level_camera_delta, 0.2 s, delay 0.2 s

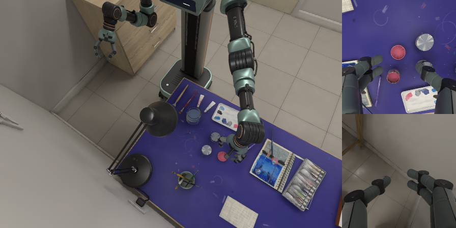R -422 755 675, -39 72 -58, -88 -48 -1, 29, tips 0 -23 145, 12 23 147, -12 23 147. L 213 813 149, -8 99 -8, -69 0 73, 60, tips 0 39 145, 12 -37 146, -12 -37 146. Camera 940, -5 92 39, 100 6 0

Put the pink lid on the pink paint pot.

R500538500500500500501t500500500i500500500m500500500 L500539500500500500501t500500500i500500500m500500500
